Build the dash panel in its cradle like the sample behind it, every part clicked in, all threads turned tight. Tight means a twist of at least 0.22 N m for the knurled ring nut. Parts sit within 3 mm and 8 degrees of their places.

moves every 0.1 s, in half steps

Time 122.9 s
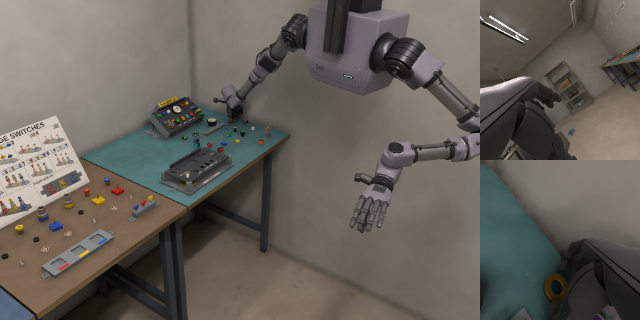C530 R499746789500600500525500597028t515516608i524576610m505543574r489540566l473537560e542643726 L590689487467577445539564566096t515512623i526395624m505394625r484394622l460398603e695644538

R500506500t500503500i500498500m500501500r500500499
Rt500506500i499495499m500500499
Rt500500501i500500501m500500501r500500501
R502500501t500499500
Rt501507498i500492497m500500499r500500499l500500499
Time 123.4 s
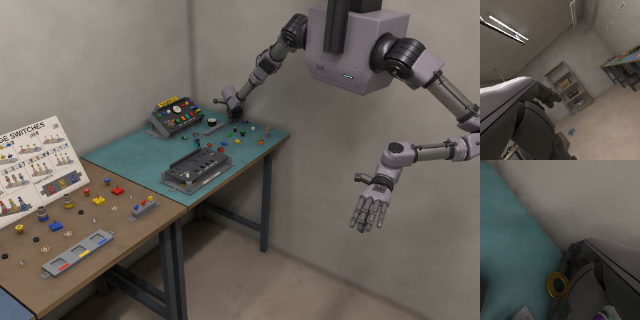C530 R499747789500600500525500597023t515520608i523572610m505544574r489540566l473537559e542644725 L590689487467577445539564566096t515512623i526395624m505394625r484394622l460398603e695644538

Rt502518495i499483493m500500497r500500497l500500498
Rt502525492i498478489l500500497
Rm500500497r500500497
Rt503525491i498477488m500500497r500500497l500500498
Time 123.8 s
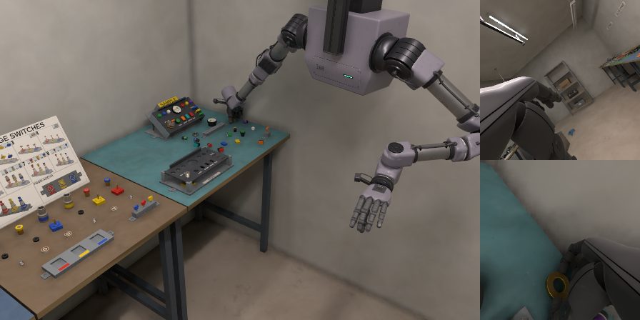C530 R499747789500600500525500597020t514522608i523571609m505544571r489540563l473537556e542644725 L590689487467577445539564566096t515512623i526395624m505394625r484394622l460398603e695644538

Rm500500497l500500498
Rm500500497r500500497l500500498
Rm500500497l500501498
Rm500500497r500501497l500501498
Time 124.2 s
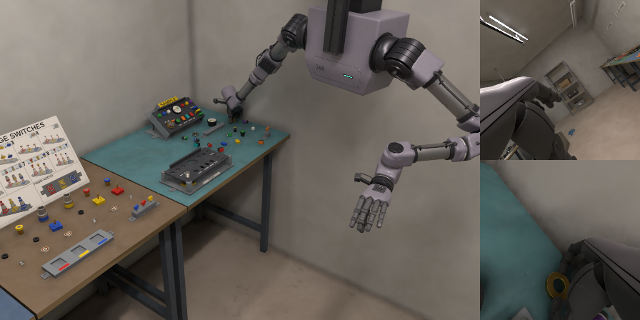C530 R499747789500600500525500597020t514522609i523571609m505544567r489540559l473538554e542644725 L590689487467577445539564566096t515512623i526395624m505394625r484394622l460398603e695644538

R500496500
R501490498m500500497r500501498l500501498
R500484500
R499480502
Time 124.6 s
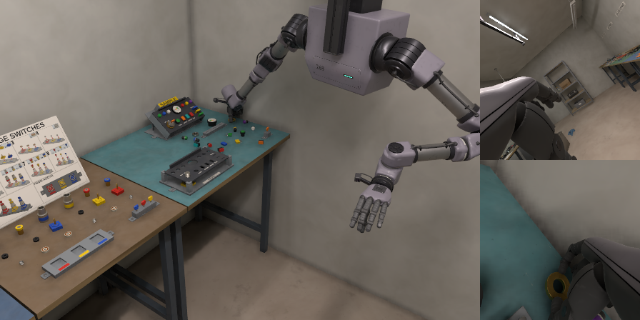C530 R500745789500600500525500597020t514522609i523570609m505544564r488541557l473539552e543641727 L590689487467577445539564566096t515512623i526395624m505394625r484394622l460398603e695644538

R499472502t505525489m500501499r500501499l500501499
R497466501501498498500
R489460506503488493500
R479458508508478488500
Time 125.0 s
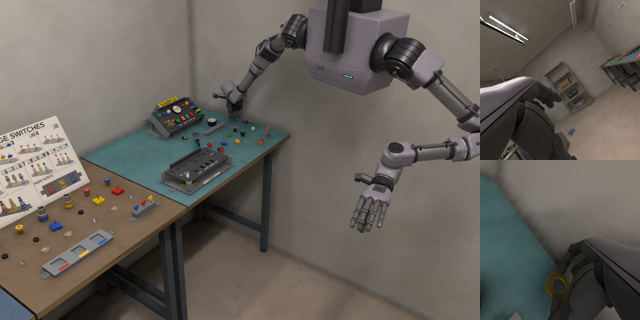C530 R499739789501600501523499597020t514522609i523571609m505545563r488542556l472540551e542632732 L590689487467577445539564566096t515512623i526395624m505394625r484394622l460398603e695644538

R475464502507470484500
R476472495506468481500
R475478488506468481500
R473482483506468483500
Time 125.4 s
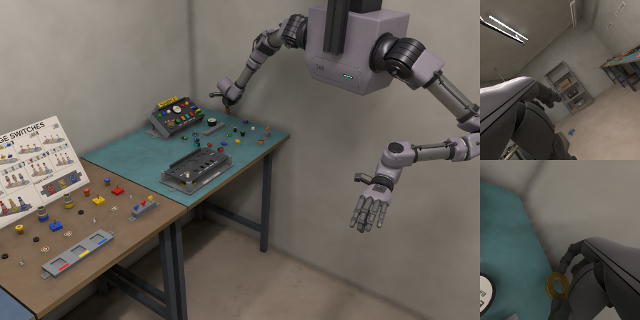C530 R494731789514599509498491600020t514522609i523571610m505545563r488542556l472540551e539626734 L590689487467577445539564566096t515512623i526395624m505394625r484394622l460398603e695644538

R472484479504468482500
R470486473504468482500
R467486467503466484500
R465488462503466484500
